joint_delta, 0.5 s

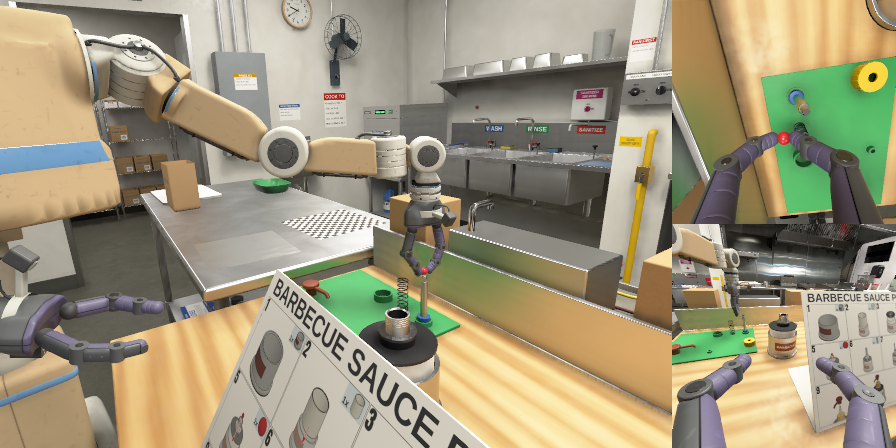R joints -1 -5 -39 98 -23 -22 89, 337 153 202, 47 86 -20, 88 -48 0, 75, tips 0 -46 146, 0 45 146. L joints 40 39 38 39 -8 -92 29, 350 688 114, 0 0 -100, -28 -96 0, 10, tips 0 14 146, 0 -13 146. Torso joints 658. Camera 806 59 436, -73 63 -28, 66 75 -5

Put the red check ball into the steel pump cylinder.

R504503500392512599463501t500500500i500500500 L503499494495528503477490t500489496i500516493 T549
